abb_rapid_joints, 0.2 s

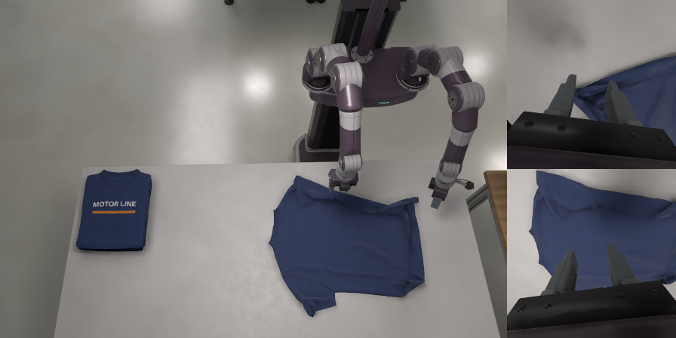R joints -7 36 13 92 0 39 7, 492 -133 259, 0 0 -100, -1 100 0, 47. L joints 9 41 30 87 -27 10 -102, 502 279 141, 21 11 -97, 86 -49 13, 47. Torso joints 839. Base. Camera 1109 -450 1732, -43 0 -90, 1 100 -1
T_ROB_R: MoveAbsJ [-7.4,35.6,13.0,92.0,0.0,39.5,6.6], vmax, fine, tool0;
T_ROB_R: g_MoveTo 46.9;
T_ROB_L: MoveAbsJ [9.4,41.5,30.1,86.8,-27.3,9.6,-102.0], vmax, fine, tool0;
T_ROB_L: g_MoveTo 46.6;
Set_torso [839.1];
Set_base [0.0,0.0,0.0];

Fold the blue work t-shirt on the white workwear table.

T_ROB_R: MoveAbsJ [-7.3,35.6,13.0,92.0,0.0,39.5,6.6], vmax, fine, tool0;
T_ROB_L: MoveAbsJ [8.7,42.9,28.9,88.2,-12.5,14.4,-100.5], vmax, fine, tool0;
Set_base [-0.1,0.0,0.0];
